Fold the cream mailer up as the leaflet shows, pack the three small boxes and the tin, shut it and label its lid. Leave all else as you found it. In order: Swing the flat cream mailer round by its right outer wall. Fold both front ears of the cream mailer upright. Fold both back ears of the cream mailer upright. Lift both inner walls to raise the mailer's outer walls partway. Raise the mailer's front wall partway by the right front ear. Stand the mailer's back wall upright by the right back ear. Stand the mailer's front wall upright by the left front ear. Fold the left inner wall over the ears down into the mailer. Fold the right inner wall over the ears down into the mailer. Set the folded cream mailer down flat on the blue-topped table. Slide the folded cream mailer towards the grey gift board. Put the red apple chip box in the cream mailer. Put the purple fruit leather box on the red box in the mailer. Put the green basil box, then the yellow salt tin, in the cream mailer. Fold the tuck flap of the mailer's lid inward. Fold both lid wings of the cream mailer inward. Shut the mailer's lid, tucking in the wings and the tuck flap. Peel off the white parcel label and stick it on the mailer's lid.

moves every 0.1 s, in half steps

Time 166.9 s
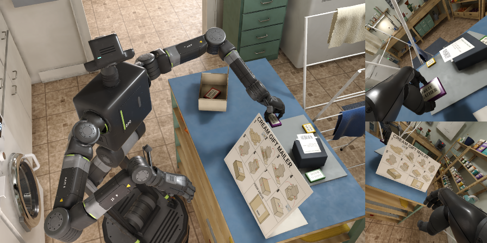C547 R485791430509599505600491502044t515518624i521576625m504576626r488577622l473579609e392775392 L594823550500600500404500471029t515487624i514428625m506457564r491459557l479459552e525750604

hold
hold
L462476509500520500500m500499499r500498499l500499499
L423454521500538500500
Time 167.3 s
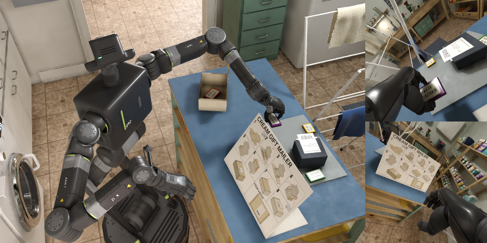C547 R486792430509599505600491502044t515518624i521576625m504576626r488577622l473579609e392775392 L592822550500600500403500476030t515487624i514428625m506455563r490458556l478458551e524750606

L396436532499550498500
L391428536500556500500
L396422539500556500500
L407418543498552501500
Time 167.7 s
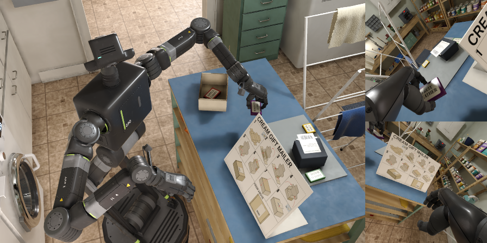C547 R485791431509599505600491502044t515518624i521576625m504576626r488577622l473579609e392775392 L571808557501600500401501513030t515487624i514428625m506455562r490457556l478458551e507751629

L418412551500546503500
L427404556501542502500
L434398558501540502500
L437402559500538503500
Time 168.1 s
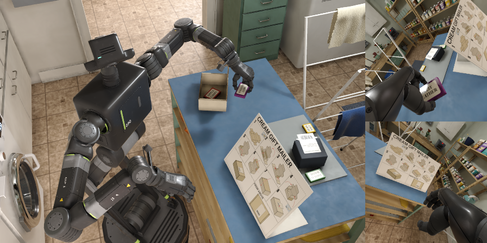C547 R485791430509599505600491502044t515518624i521576625m504576626r488577622l473579609e392775392 L557792567501600500408501539030t515487624i514428625m506455562r490457556l478458551e490759642

L430416554500540503500e453542518
L421438551501542502500e454550515
L413476547501542502500e444564515
L413518547500540503500
